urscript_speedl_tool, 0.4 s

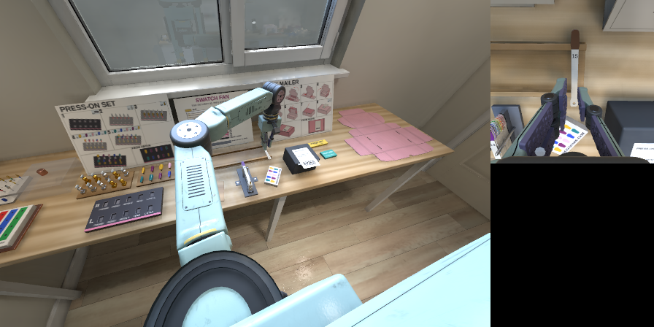R 104 517 595, 0 100 -1, 96 0 27, 14. Base. Camera 589, 0 74 67, 100 0 0

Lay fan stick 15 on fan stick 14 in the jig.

speedl(in_tool([0.006, 0.007, 0.048, 0.00, 0.00, 0.00]), a=5)
rq_move(224)
set_base([0.000, 0.000, 0.000])
